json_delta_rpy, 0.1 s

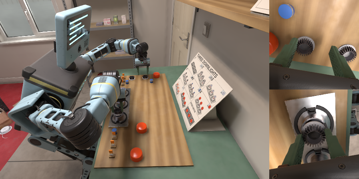R 398 -120 89, 0 0 -100, -100 -8 0, 41. L 551 312 71, -1 0 -100, -100 1 1, 62. Base. Camera 552 -724 643, -6 82 -57, 100 2 -8

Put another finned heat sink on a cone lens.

{"right": {"grip": 0.01}, "left": {"position": {"x": 3.9, "y": 9.2, "z": -4.4}}}
